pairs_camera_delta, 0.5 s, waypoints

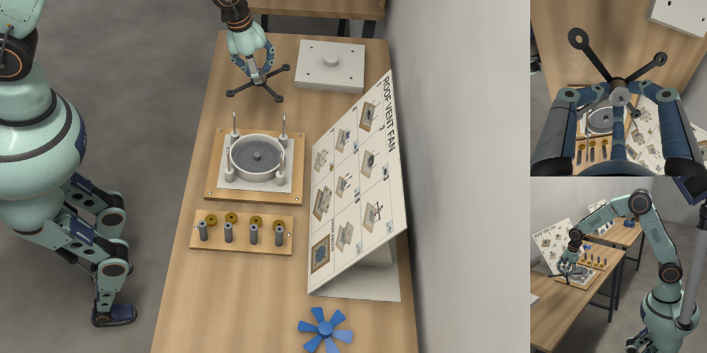R -18 -255 1413, 25 59 77, 88 20 -43, 29, tips 0 -22 146, 21 12 146, -20 11 146. Base. Camera 1071, 1 -64 -77

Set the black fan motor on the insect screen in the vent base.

position x=+1 y=+64 z=-93 rotation rx=-0.2 ry=-0.3 rz=+0.1 grip=-15 thumb thumb_x=+0 thumb_y=+20 thumb_z=-10 index index_x=-27 index_y=-15 index_z=-16 middle middle_x=+26 middle_y=-15 middle_z=-17
